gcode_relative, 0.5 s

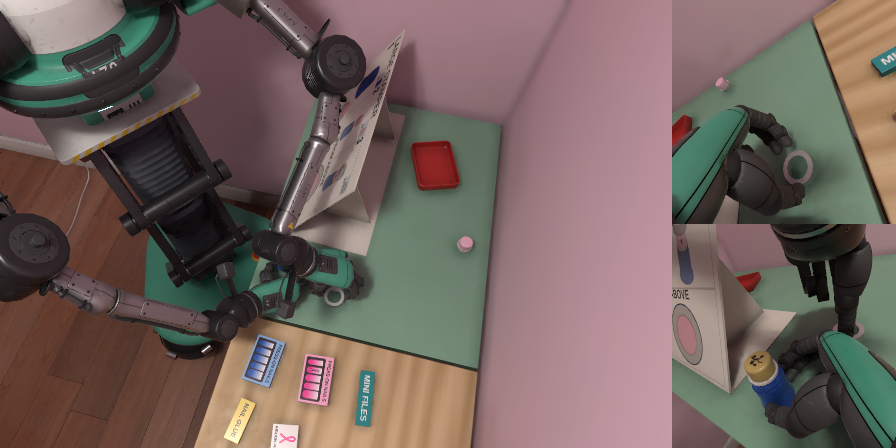R 372 103 19, -62 51 -60, 64 77 0, 31, tips 15 23 124, 24 69 125, 6 69 125, -10 43 56, -22 41 51. L 490 142 39, -1 -1 -100, -59 -80 1, 42, tips 15 -18 124, 24 -76 125, 6 -75 125, -10 -40 64, -21 -39 58. Base. Camera 724 -54 939, -35 29 -89, 62 79 2

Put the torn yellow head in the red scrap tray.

T1 G91 G1 X0.0 Y0.0 Z0.0 A0.0 B0.0 C0.0 S16.0
T2 G91 G1 X-73.1 Y-22.3 Z58.0 A0.9 B1.1 C-3.1 S39.9
T2 M100 (thumb) 0.1 1.1 -0.4
T2 M100 (index) 0.2 0.8 0.0
T2 M100 (middle) 0.0 0.2 -0.5
T2 M100 (ring) 0.1 -0.1 -0.5
T2 M100 (little) -0.3 0.5 -0.4
